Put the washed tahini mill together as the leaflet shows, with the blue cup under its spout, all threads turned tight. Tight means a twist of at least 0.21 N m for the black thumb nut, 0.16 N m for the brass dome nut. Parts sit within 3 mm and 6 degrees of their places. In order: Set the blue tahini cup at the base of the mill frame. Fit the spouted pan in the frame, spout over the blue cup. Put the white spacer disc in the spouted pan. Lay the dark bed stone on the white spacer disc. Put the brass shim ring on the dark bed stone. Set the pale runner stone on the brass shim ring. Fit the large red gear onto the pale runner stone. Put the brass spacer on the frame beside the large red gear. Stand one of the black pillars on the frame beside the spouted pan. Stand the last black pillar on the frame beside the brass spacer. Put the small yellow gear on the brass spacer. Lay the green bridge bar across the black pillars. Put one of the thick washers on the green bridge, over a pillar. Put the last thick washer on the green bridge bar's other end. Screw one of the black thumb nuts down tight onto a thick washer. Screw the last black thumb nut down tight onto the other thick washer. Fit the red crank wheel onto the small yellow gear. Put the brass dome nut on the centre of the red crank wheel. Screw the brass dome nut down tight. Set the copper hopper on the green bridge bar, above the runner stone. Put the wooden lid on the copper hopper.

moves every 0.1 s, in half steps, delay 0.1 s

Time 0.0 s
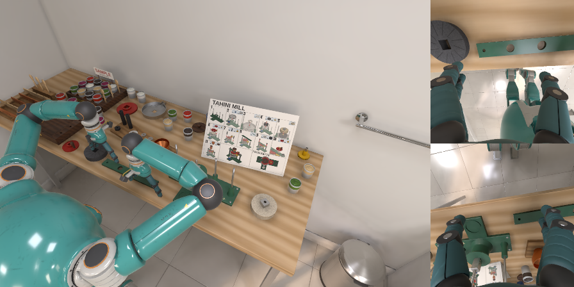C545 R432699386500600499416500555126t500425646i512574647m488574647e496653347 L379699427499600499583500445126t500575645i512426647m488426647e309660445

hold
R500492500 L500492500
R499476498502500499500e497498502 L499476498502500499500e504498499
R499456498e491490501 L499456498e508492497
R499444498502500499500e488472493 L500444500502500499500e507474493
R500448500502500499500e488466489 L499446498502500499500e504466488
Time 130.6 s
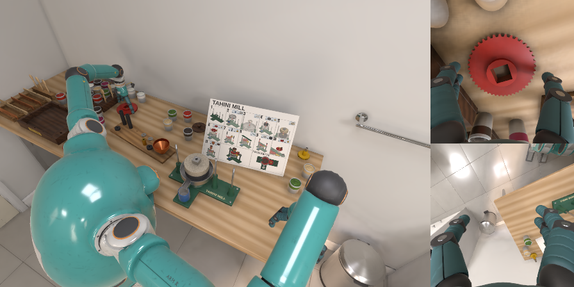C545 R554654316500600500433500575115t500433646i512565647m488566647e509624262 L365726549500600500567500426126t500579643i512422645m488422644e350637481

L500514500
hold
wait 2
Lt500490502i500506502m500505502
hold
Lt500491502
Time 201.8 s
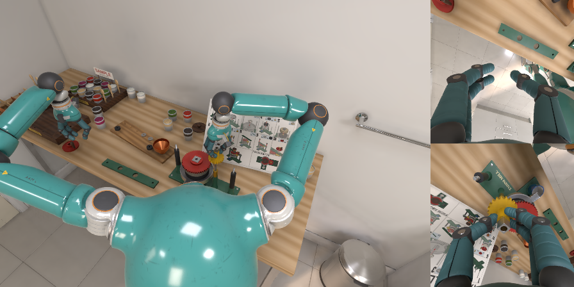C545 R503669404496600502409497458010t500485645i512512646m488514647e580620401 L368665418500600500600500490027t500523645i512479647m488479646e350626348

R500508500
R500516500
R500526500
R500532500
R500538500
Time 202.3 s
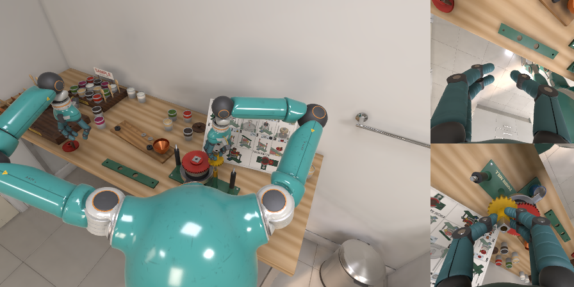C545 R503674404496600502409497458010t500485645i512512646m488514647e580622402 L368665418500600500600500490027t500523645i512479647m488479646e351626348

R500540500
R499538498
R500538500e501512504
R500536500
R500526500
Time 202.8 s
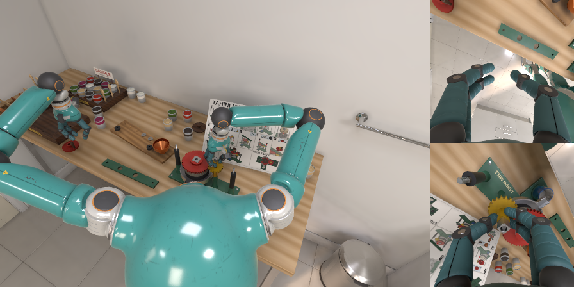C545 R503684404496600502409497458010t500485645i512512646m488514647e581627404 L368665418500600500600500490027t500523645i512479647m488479646e350626348

R500516500
R500510500
hold
R500502500
hold
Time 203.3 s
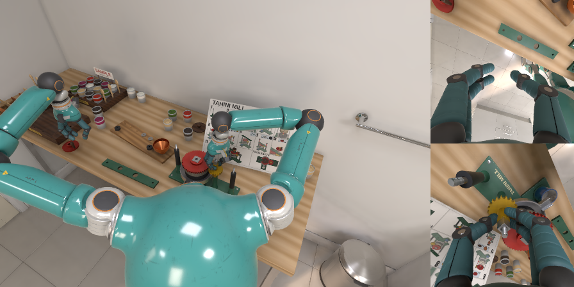C545 R503688404496600502409497458010t500485645i512511646m488514647e581629404 L368665418500600500600500490027t500523645i512479647m488479646e350626348

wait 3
Rt500508497i500495498m500491497
Rt500501500i500499500m500499500
Rt500498500i500502500m500501500
Rt500497500i500503500m500503500
Rt500496500i500504500m500504500
Rt500494500i500508500m500507499
Ri500508500
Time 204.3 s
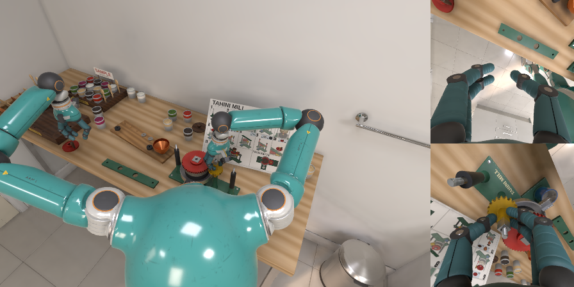C545 R503688404496600502409497458018t500481646i512515646m488518647e581629404 L368665418500600500600500490027t500523645i512479647m488479646e350626348

Rt500497500i500505500m500504499
Rm500501500
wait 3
Lt500503501i500497501m500497501
Lt500515505i500485504m500485504
Lt500530505i500471504m500469504
Lt500543501i500456500m500455500
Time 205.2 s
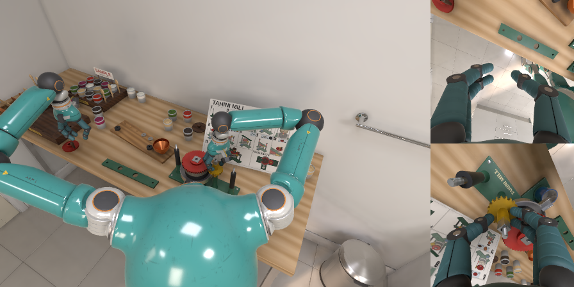C545 R503688404496600502409497458027t500477646i512521646m488522647e581629404 L368665418500600500600500490035t500526647i512475648m488475648e350626348

Lt500538496i500460496
Li500474495m500475495
Lt500512497
Lt500505498m500494498
hold
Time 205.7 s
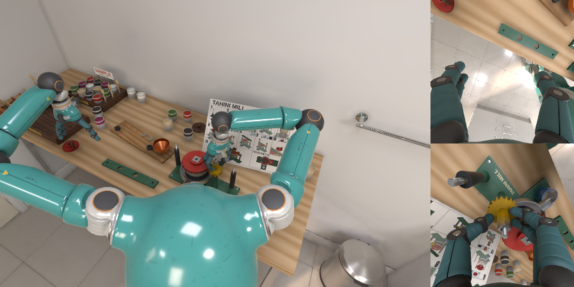C545 R503688404496600502409497458027t500477646i512521646m488522647e581629404 L368665418500600500600500490126t500573646i512428647m488429647e350626348

Li500499500
R500496500 L503504501500496500500t500492500i500509500m500509500
R500488500 L507512500500492500500t500487500i500512500m500513500
R500474500 L513522501500486500500t500488500i500512500m500512500
R500456500 L518532502500480500500t500491500i500511500m500511500
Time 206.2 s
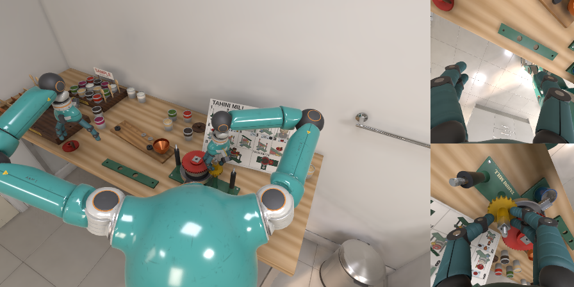C545 R503687404496600502409497458027t500477646i512521646m488522647e581628404 L368666418500600500600500493117t500568646i512434647m488434647e350626348

R506442501 L524542503500474500500t500494500i500511500m500512500
R517434503499502498500 L529550504500470500500t500495500i500511500m500512500
R537436508499504498500 L535556505500464500500t500494500i500511500m500511500
R562448516499504498500 L538564506500458500500t500493499i500511496m500512495
R586462523499506498500e569492445 L541570506502456499500t500492499i500511492m500512491e502506513
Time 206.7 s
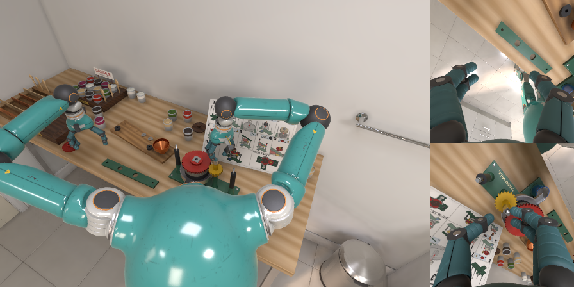C545 R507672405496600502409498460027t500477646i512521646m488522647e584622400 L375678419500600500598500519089t500556646i512450647m488451647e350628349

R606472527499508498500e577498433 L542570505502456499500t500492500i500513487m500513486
R616478528499508498500 L542568505502454499500t500491497i500507491m500504493
R617480529499508498500 L541572506500454500500t500491494i500504493m500504493
R615480530501510497500 L541570506500454500500t500491491i500502495m500502496
R617480529499510496500 L541570506501456497500t500492490
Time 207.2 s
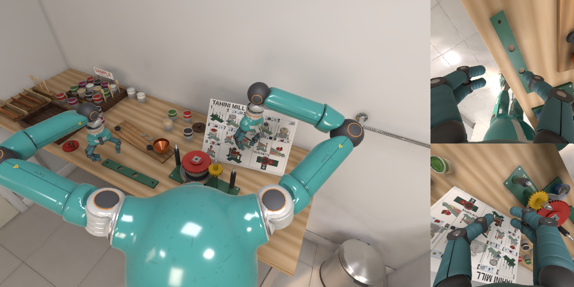C545 R535663412497600501406497466027t500477646i512521646m488522647e604623382 L387697420499600500581500558061t500543643i512466634m488465634e351631355

R617480529498508497500 L538568506502458499500t500496494
R617480529499508498500 L535562505500460500500t500497495
R617480529501510497500 L532552505500466500500t500498496
R617480529499510496500e515496461 L526544502500472500500t500498500i500502499m500501499
R610480527499508496500 L520534501502476499500t500497502i500503499m500503499
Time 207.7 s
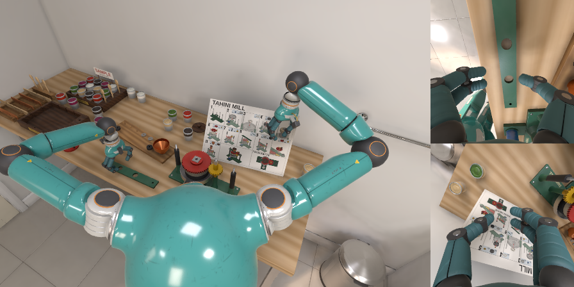C545 R567658421498600501403498474027t500477646i512521646m488522647e614625366 L397714422500600500554500584050t500535632i512468631m488468631e353638364

R599480524501506497500 L514526503502482499500t500499499i500500501m500499500
R577486520501506497500 L508516502500490500500i500499500m500499500e504502509
R553492514 Lt500500497e503496505
R530496509499502498500 Li500499500
hold
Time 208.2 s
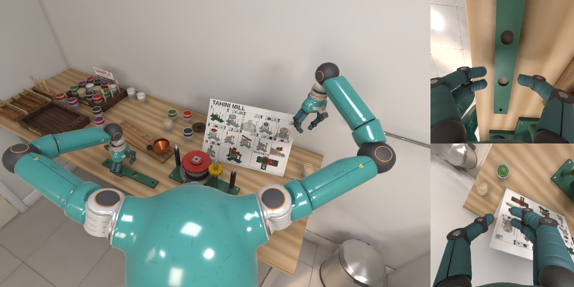C545 R591654427500600500402500480027t500477646i512521646m488522647e616624362 L400721422500600500542500591048t500533630i512468630m488468630e354640367

L500502500
R498500501
hold
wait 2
R500500500
hold
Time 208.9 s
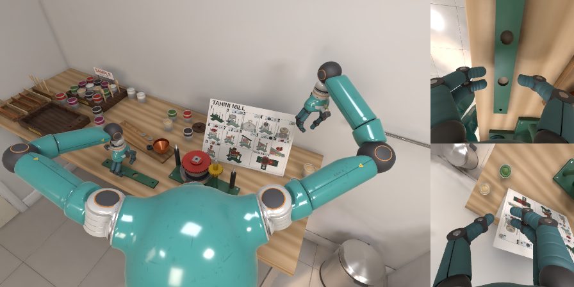C545 R592653427500600500402500480027t500477646i512521646m488522647e615624362 L400721422500600500542500591048t500533630i512468631m488468630e354640368

hold
L501508502
L499518503
L501532504500502500500
L502542506
L502540506500502500500
L499532503
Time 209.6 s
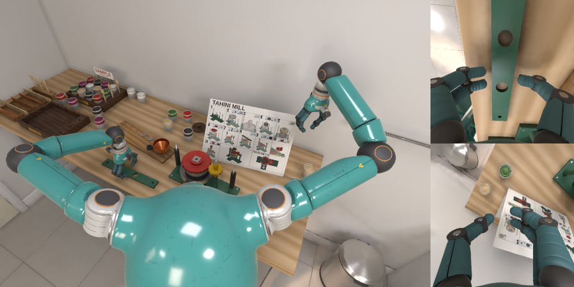C545 R592653427500600500402500480027t500477646i512521646m488522647e615624362 L401727423500600500543500590048t500533630i512468631m488468630e355643370

L498520501
L500510500
hold
hold
Lt500497499i500504500m500504500
Lt500496499i500505500m500505500
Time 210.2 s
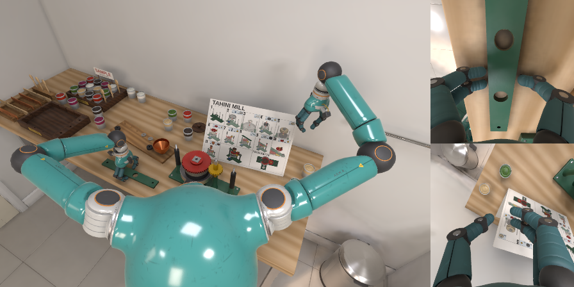C545 R592653427500600500402500480027t500477646i512521646m488522647e615624362 L401732423500600500543500590048t500533630i512468631m488468630e355645371

Lt500496500i500505500
Lt500494500i500505500m500505500
Li500501500m500499500
Lt500499500m500501500
Lt500498499i500503499m500503499
Lt500496498i500505498m500505498
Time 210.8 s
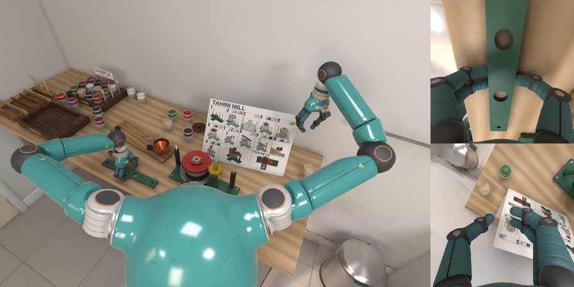C545 R592653427500600500402500480027t500477646i512521646m488522647e615624362 L401732423500600500543500590038t500528629i512472630m488472630e355645371

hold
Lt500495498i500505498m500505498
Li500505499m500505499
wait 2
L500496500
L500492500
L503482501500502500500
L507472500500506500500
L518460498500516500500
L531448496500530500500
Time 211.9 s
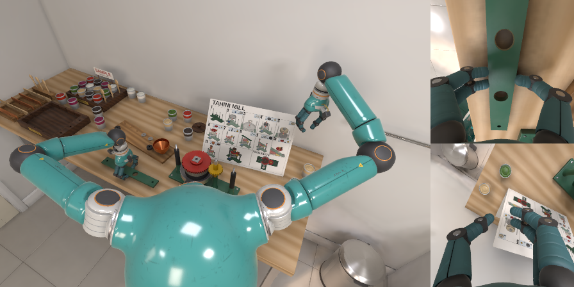C545 R592653427500600500402500480027t500477646i512521646m488522647e615624362 L401729423500600500545500589038t500528629i512473631m488473631e355644370

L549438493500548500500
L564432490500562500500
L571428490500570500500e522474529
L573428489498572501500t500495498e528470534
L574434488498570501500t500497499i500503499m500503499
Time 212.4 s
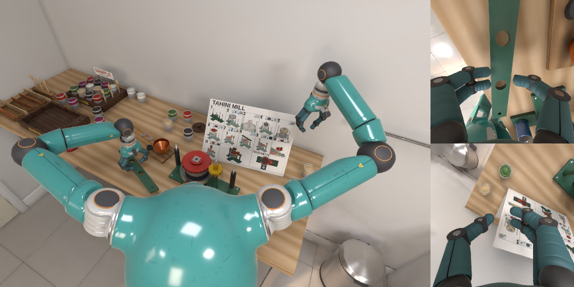C545 R592653427500600500402500480027t500477646i512521646m488522647e615624362 L415712422500600501581499559031t500524628i512476630m488476630e358638374

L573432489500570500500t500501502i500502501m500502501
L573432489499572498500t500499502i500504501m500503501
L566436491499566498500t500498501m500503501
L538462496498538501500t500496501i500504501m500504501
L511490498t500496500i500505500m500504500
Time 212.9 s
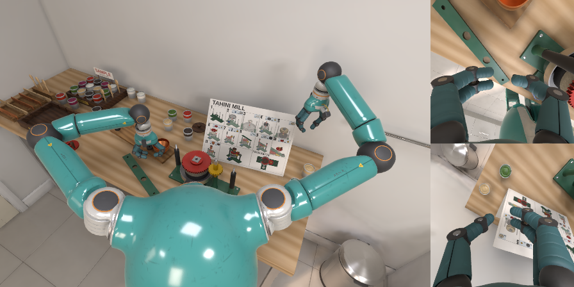C545 R592653427500600500402500480027t500477646i512521646m488522647e615624362 L434693419500600500600500497025t500522629i512480630m488479630e368633384

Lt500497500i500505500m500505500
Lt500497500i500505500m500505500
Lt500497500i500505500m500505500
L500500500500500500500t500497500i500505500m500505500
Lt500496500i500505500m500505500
